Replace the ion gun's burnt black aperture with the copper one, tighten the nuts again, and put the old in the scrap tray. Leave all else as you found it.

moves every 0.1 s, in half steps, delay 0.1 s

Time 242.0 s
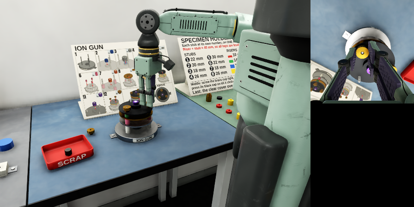C524 R497578427500600500434500425022e585524411

R500498500500616500500e503510503
R500498500502616501500
R500498500502612501500e503500499
R500498500500612500500e500500500
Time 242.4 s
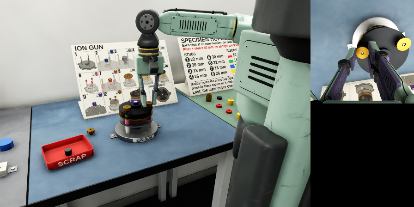C524 R497578427500600500400500500022e585524411

R500498500500612500500e501506503
R500498500500614500500e500500500
R500498500500616500500
R500498500502606501510
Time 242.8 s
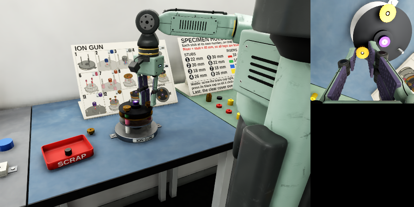C524 R497578427500600500432500573022e585523411

R500498500502568501508
R501498498500528500500
hold
hold
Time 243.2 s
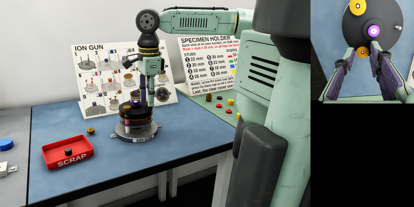C524 R497578427500600500468500595031e585521410

hold
hold
R499494502500456500500e500508504
R501486503500412500500
R502488501500396500500
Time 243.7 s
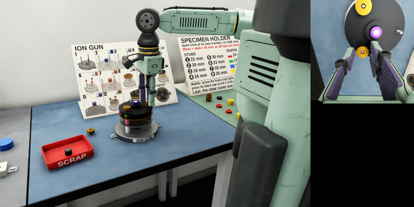C524 R497576427500600500440500580031e585523411

R500494500500396500500e496534514
R500496500500392500500
R500498500501392498500
R499500502501394498500e492532514
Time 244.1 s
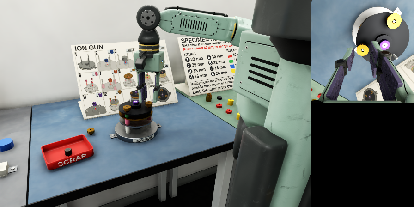C524 R497575427500600500401500515031e585531414

R499502502500396500500e497500501
R500500500500394500500e500498500
R500498500500394500500e499504502
R498500499500394500500e498496499
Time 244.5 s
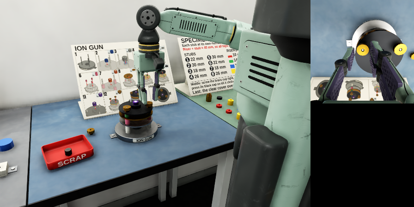C524 R497575427500600500418500443031e584533415

R499500502500392500500e497502501
R500500500500394500500e500500500
R500502500500392500500e500498500
R500500500500394500500e497500501
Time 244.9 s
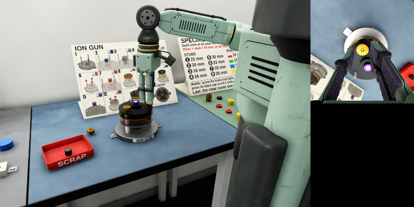C524 R497575427500600500482500402031e584532415

R498500499500394500500e501494498
R498500499500394500500e497502501
R500498500502396501500e500500500
R500500500500394500500e500498500
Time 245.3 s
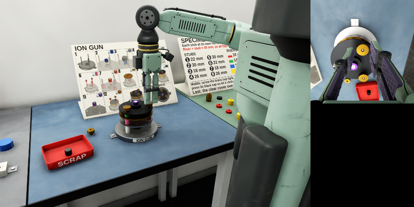C524 R496575427500600500556500417031e584532415

R500500500500392500500e497506503
R498500499500396500500e500500500
R500500500500394500500e500500500
R501500498500396500500e499504502
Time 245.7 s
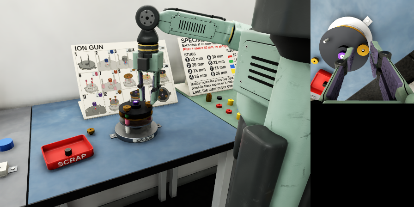C524 R496575427500600500598500481031e584532415

R501502498500394500500e501496498
R500502500500394500500e500502500
R500504500500394500500e503494497
R500510500500394500500e504504500
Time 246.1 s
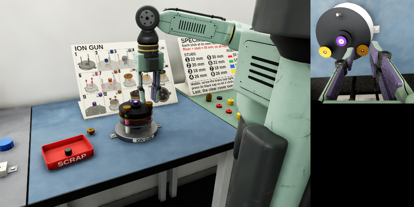C524 R496576427500600500584500555031e584532415

R501514498500400500482e502520505
R500512500500436500500e499522506
R500504500500476500500
R500500500
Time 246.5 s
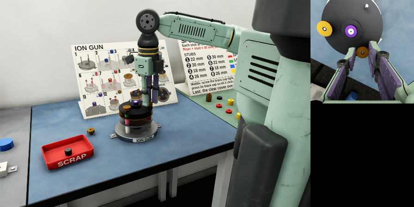C524 R497578427500600500549500587024e584535415

hold
hold
hold
hold
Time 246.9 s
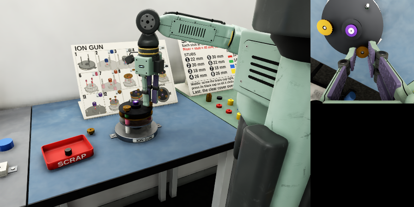C524 R497578427500600500549500587022e584535415

R498500499500544500500
R498500499500586500500e504472491
R497500501500606500500
R497500501500608500500e504462486
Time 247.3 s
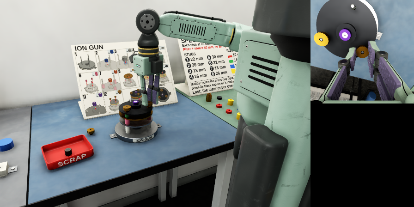C524 R497578427500600500584500553022e585531414

R497500501500606500500
R499500502502608501500e503460484
R499500502502608501500e502476490
R499500502500608500500e502492496
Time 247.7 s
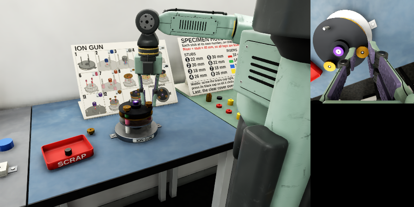C524 R496578427500600500598500478022e585524411

R499500502500606500500
R499500502500606500500e499502502
R499500502500606500500e501506503
R499500502500608500500e500512504
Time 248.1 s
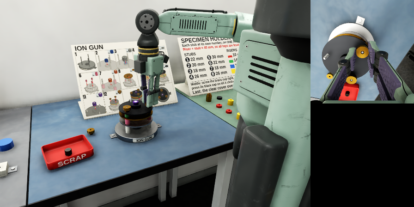C524 R496578427500600500554500416022e585524411

R500500500500606500500
R500500500500606500500e502504501
R502500501500606500500
R500500500500606500500e502502501
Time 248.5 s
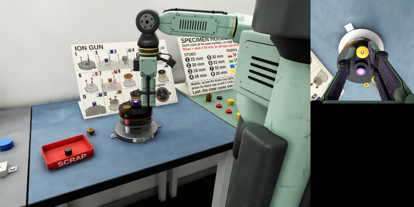C524 R497578427500600500479500402022e585524411

R500500500500606500500e502502501
R500498500500604500500
R500498500500592500500e499506502
R500498500500574500500
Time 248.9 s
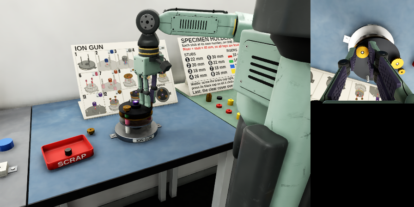C524 R497578427500600500419500441022e585525411

R500498500500566500500
R501498498500564500500
R501498498500566500500e500510504
R501498498500566500500
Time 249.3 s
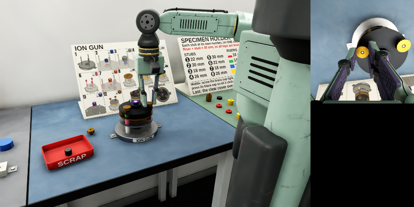C524 R497578427500600500401500486022e586524411

R501498498500564500500
R501498498500562500500e499494497
R501498498500548500500e500512504
R501498498500532500500
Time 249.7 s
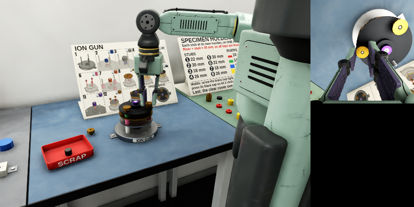C524 R497578427500600500404500527022e586525411

R500500500500486500500e502492496
hold
hold
hold
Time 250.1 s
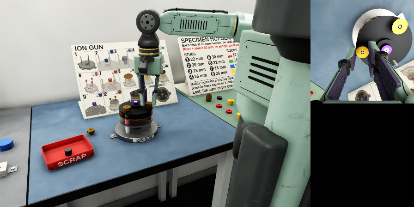C524 R497578427500600500402500522022e586524411

hold
R500500500500516500500
R501500498500536500500e499504502
R501500498500546500500e499518508
R501500498498544499500
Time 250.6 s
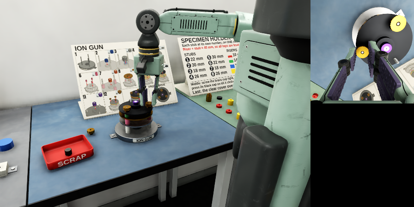C524 R497578427500600500407500537022e586525412

R500500500498528499500
R500500500500512500500
hold
hold
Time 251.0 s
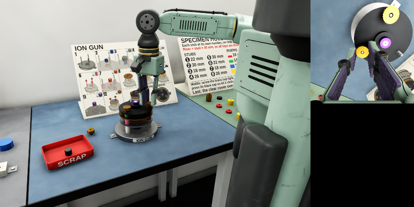C524 R497578427500600500414500551022e585525412

R501500498500502500510
R501500498500502500508
hold
hold
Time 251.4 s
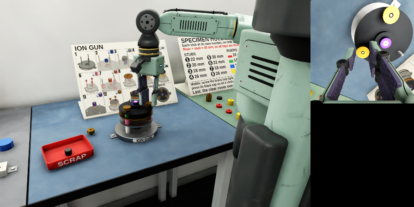C524 R497578427500600500415500552030e585525412

hold
R499496502
R499492502
R500486500
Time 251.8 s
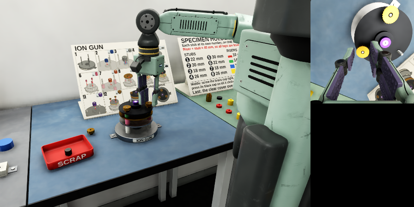C524 R497577427500600500415500552030e585525412

R498482499500496500503
R496480500500486500500
R487478499500470500500
R460484496500444500500
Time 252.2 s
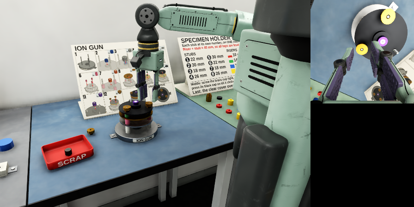C524 R496573427500600500409500542033e584524412

R429492494500420500500e433516530
R404498492500400500500e407518535
R393500491500390500500e393522533
R391500491500388500500e387524526
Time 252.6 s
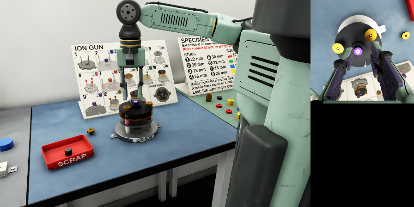C524 R478572425500600500403500476033e566528419

R389502490500386500500e386524517
R395508492502388501500e394524509
R401516493501384503500e405526503
R420534494501384503500e428524500
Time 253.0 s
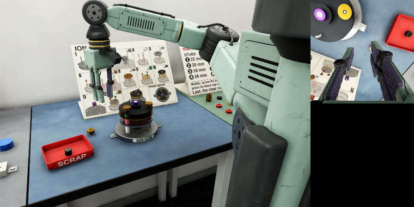C524 R458573424501600499444500417033e548532421

R441552495501388503500e453514498
R464570498502390501500e473526502
R481584498501394503500e491540507
R493578501499414502500
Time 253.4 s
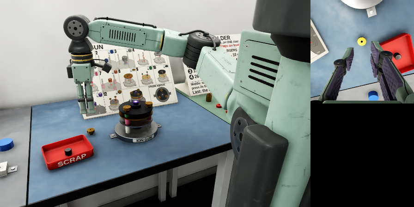C524 R446587423501600500531500405033e535539422

R500556500501442503500
R503538499502468501500
R502526501
R499516502
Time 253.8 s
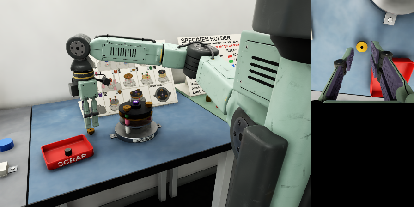C524 R446597423500600500556500417033e536545423

R500508500
R500504500
hold
hold
hold
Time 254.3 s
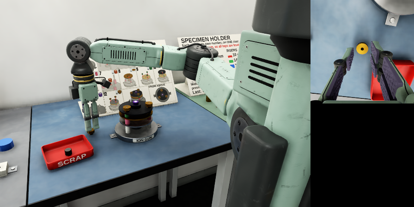C524 R446598423500600500556500417033e536546423

R500510500
R502520501
R502522501
R500514500
R500506500
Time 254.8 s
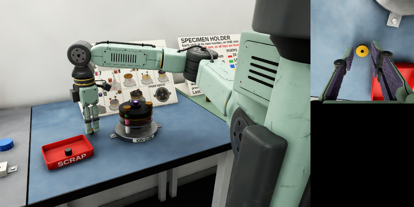C524 R446601423500600500556500417033e536548423

R500502500
R500500500500500500485
R500500500
hold
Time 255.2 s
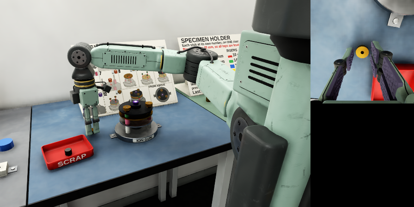C524 R446602423500600500556500417029e536548423

hold
hold
hold
R500500500500500500495
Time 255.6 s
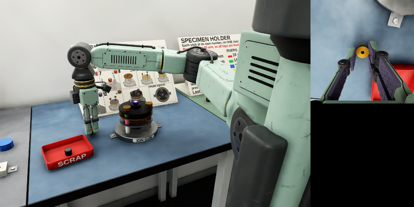C524 R446602423500600500556500417022e536548423

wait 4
R500496500
R500490500500498500500
R500480500500490500500
R500470500500478500500e501482498
R500444500500458500500e495468496
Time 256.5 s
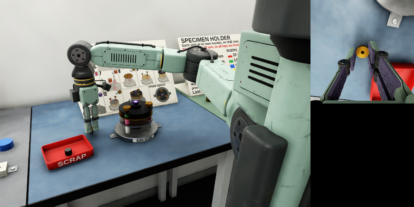C524 R446599423500600500560500420022e536546423

R502418501500438500500e496462494
R513400505500416500500e501458494
R526400511498402499500e519440491
R546412520498392499500e535446493
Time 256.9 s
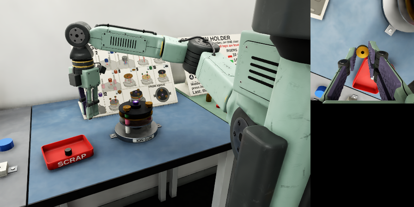C524 R448581424500600500591500460022e537536421

R564430527500390500500e559454495
R584456538500392500500e580470497
R599474544500396500500e590486499
R602490546500404500500e594490494
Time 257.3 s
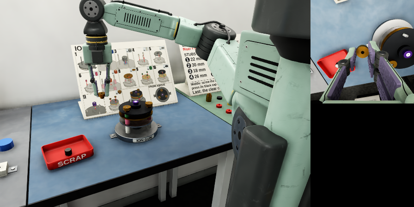C524 R463569430500600500593500536022e553530421

R594500540499416497500e584498492
R566510528499434497500e555514497
R537522516500452500500e532522503
R512522507501474498500
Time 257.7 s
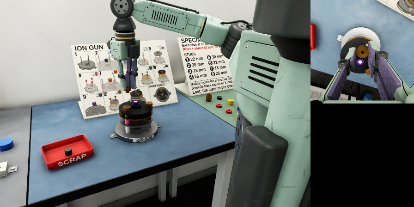C524 R480569437499600500560501580022e566532420

R504516502
R500510500
R500508500
hold
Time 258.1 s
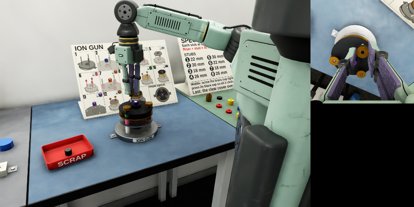C524 R481573438500600500554500584022e566533420

hold
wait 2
R499504502
R499508502
R500510500
